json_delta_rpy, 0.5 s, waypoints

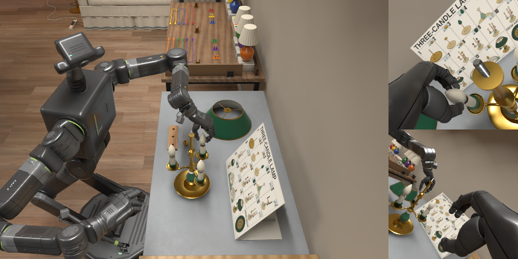R 332 -374 340, 35 54 -76, 41 64 65, 49, tips 15 15 124, 24 79 125, 6 78 125, -10 40 66, -22 39 60. L 494 58 244, -1 -2 -100, -100 -5 1, 23, tips 16 -26 124, 24 -64 125, 6 -64 125, -10 -43 56, -22 -42 51. Base. Camera 612 -891 1197, -12 72 -69, 99 16 0

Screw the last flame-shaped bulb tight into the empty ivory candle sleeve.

{"right": {"position": {"x": 0.2, "y": 0.2, "z": 0.0}, "thumb": {"thumb_x": 0.1, "thumb_y": 0.3, "thumb_z": 0.0}, "index": {"index_x": 0.0, "index_y": -0.4, "index_z": 0.0}, "middle": {"middle_x": 0.0, "middle_y": -0.2, "middle_z": -0.1}, "ring": {"ring_x": 0.0, "ring_y": 0.0, "ring_z": 0.1}, "little": {"little_x": 0.2, "little_y": 0.0, "little_z": 0.0}}, "left": {"position": {"x": 0.2, "y": -0.1, "z": -0.8}, "rotation": {"roll": -0.6, "pitch": 0.1, "yaw": -54.5}, "grip": 0.09, "thumb": {"thumb_x": 0.5, "thumb_y": -11.3, "thumb_z": -2.7}, "index": {"index_x": -1.0, "index_y": 6.0, "index_z": -0.8}, "middle": {"middle_x": -0.1, "middle_y": 4.7, "middle_z": -1.6}, "ring": {"ring_x": -0.1, "ring_y": -0.2, "ring_z": -0.2}, "little": {"little_x": 0.4, "little_y": 0.0, "little_z": 0.0}}, "base": {"forward": 0.1, "left": 0.0, "turn_left": 0.0}}
